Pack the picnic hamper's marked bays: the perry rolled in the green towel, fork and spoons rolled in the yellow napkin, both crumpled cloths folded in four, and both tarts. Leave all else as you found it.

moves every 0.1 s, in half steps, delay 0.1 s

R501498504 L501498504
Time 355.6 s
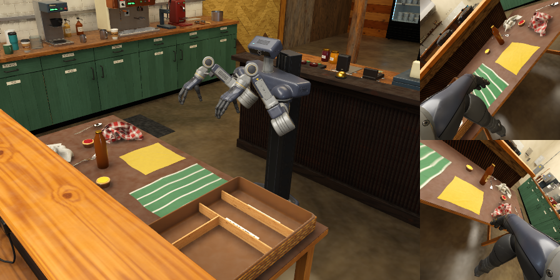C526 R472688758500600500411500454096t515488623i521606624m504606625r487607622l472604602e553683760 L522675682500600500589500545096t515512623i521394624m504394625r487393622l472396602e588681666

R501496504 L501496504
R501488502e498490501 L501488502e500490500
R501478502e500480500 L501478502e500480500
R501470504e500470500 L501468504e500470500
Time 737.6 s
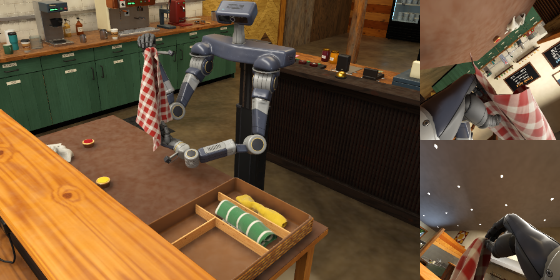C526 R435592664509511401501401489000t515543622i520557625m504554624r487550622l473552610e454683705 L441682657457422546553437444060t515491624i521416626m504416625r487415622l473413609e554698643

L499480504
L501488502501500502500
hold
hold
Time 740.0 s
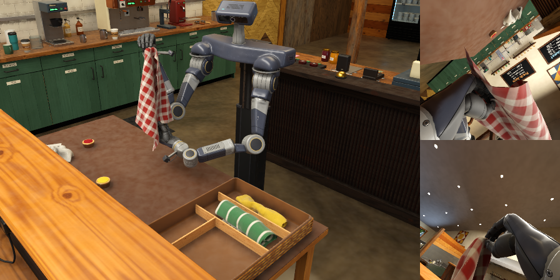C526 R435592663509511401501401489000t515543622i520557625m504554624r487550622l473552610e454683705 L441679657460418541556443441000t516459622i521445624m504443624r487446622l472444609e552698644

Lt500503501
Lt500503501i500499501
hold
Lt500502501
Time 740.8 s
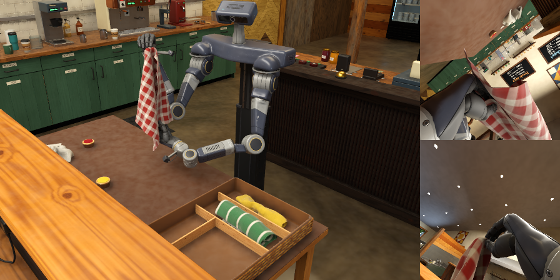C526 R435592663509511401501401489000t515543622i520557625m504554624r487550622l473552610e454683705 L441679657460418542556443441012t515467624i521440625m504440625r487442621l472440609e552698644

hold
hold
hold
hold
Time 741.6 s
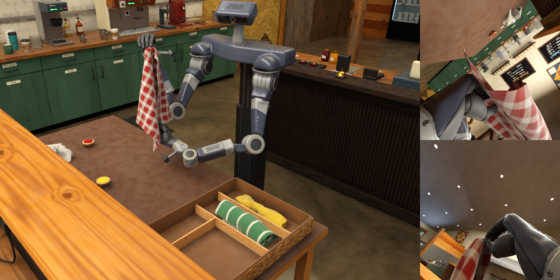C526 R435592663509511401501401489000t515543622i520557625m504554624r487550622l473552610e454683705 L441679657460418542556443441015t515468624i521438625m504439626r487438621l473436609e552698644

hold
Lt500494500i500504500m500505500r500505500l500506500
hold
Lt500494500i500504500m500506500r500505500l500506500
Lt500495500i500505500m500506500r500505500l500506500
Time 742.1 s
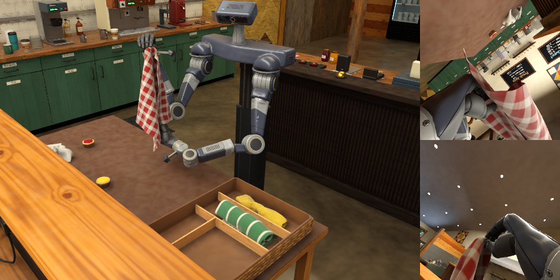C526 R435592663509511401501401489000t515543622i520557625m504554624r487550622l473552610e454683705 L441679657460418542556443441006t516463625i521442625m504443626r487442621l473441610e552698644

Lt499495500m500506500r500505500l500506500
Lt499495500i500505500m500506500r500505500l500506500
Lt500493499i500506499m500506499r500505500l500505499
Li500507499r500505500
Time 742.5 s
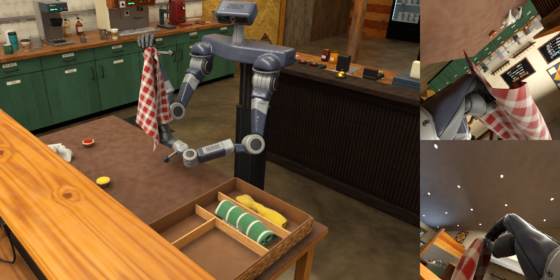C526 R435592663509511401501401489000t515543622i520557625m504554624r487550622l473552610e454683705 L441679657460418542556443441000t515461626i521445626m504449627r487448622l472449610e552698644

Lt500497499i500507499r500504500
Lt501495499i500505499
Lt501485495i499507497m501505497
Lt503476491i499510495m501507496
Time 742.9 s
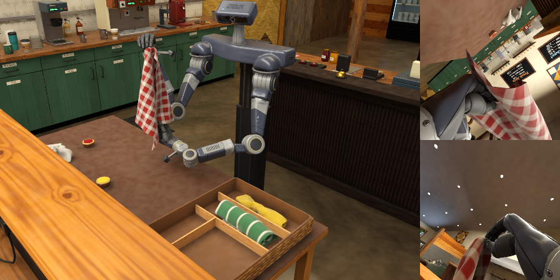C526 R435592663509511401501401489000t515543622i520557625m504554624r487550622l473552610e454683705 L441679657460418542556443441000t514462626i521449626m504451626r487452622l472451609e552698644

Lt503471488i498514494m501509496
hold
hold
hold
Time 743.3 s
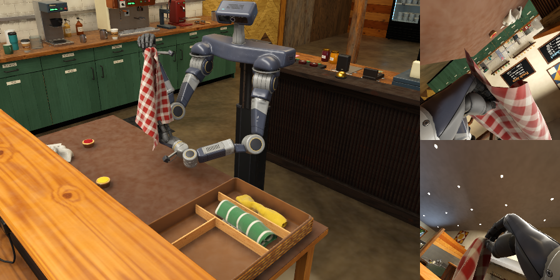C526 R435592663509511401501401489000t515543622i520557625m504554624r487550622l473552610e454683705 L441679657460418542556443441000t513460625i519447626m505451626r487453622l472451609e552698644

hold
hold
R501504504500502500500 L510490493490496501500
R497508505502502499500 L518480484480492504500
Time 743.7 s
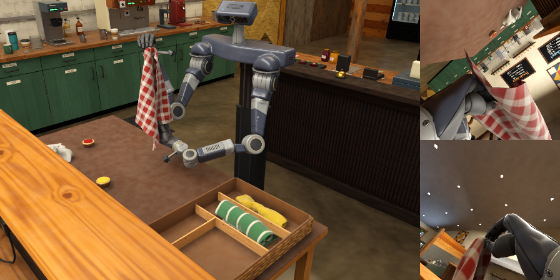C526 R435592664509511401501401489000t515543622i520557625m504554624r487550622l473552610e454683705 L441679657460419542557442441000t513460625i519447626m505451626r487453622l472451609e552698644

R496508507504502499500 L519478482478490504500
R496508507504504499500 L519478482478490504500
R496510507504504501500 L520478483476490505500
R495510506504504501500 L520478483476490505500
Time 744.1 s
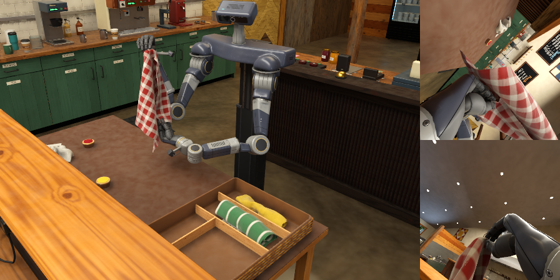C526 R433595665507514401500401486000t515543622i520557625m504554624r487550622l473552610e454684707 L445674652459426554563434459000t513460625i519447626m505451626r487453622l472451609e558698642

R495510506 L520478483478490504500
R496510507502502499500 L520478483478490504500e523494485
R491514511504504501500 L519474482474488504500
R487518512504506501500 L519470480470488505500
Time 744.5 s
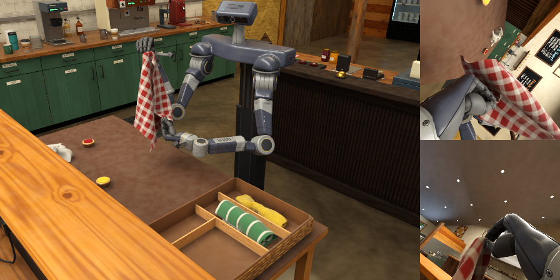C526 R432597666505516401500401484000t515543622i520557625m504554624r487550622l473552610e454685708 L449671649457434562568431474000t513460625i519447626m505451626r487453622l472451609e562697640

R488520514504504501500 L518470482471488507500
R488520516506504498500 L518470482471488507500
R486520515506504498500 L518470482470486505500
R486520515504504501500 L519470482470486505500
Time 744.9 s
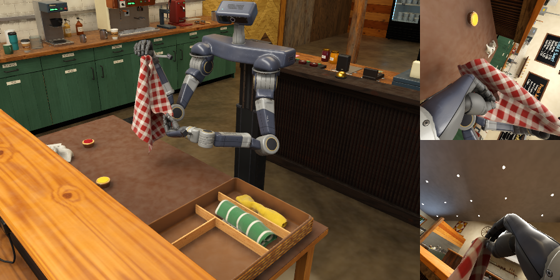C526 R428603669501520402499402480000t515543622i520557625m504554624r487550622l473552610e453687711 L453664644452450572572431500000t513460625i519447626m505451627r487453622l472451609e567695636

R488520514504504501500 L519470482471486507500
R488520514504506501500 L518470482471488507500
R486520515504506501500 L518468482470488505500
R486520515504504499500 L518468482470486505500
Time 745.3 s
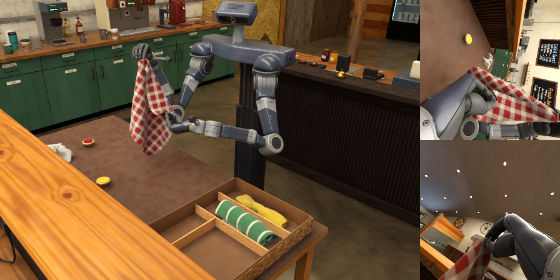C526 R425607671497523403499403477000t515543622i520557625m504554624r487550622l473552610e454689713 L456659641447463576574436520000t514460625i519447626m505451627r487453622l472451609e570693634

R486520515506504498500 L518470484471486507500e518484484
R486520515506504500500 L518470484471486507500
R488522514504504501500 L515472487473488506500
R488526514504504501500 L510474491475488506500
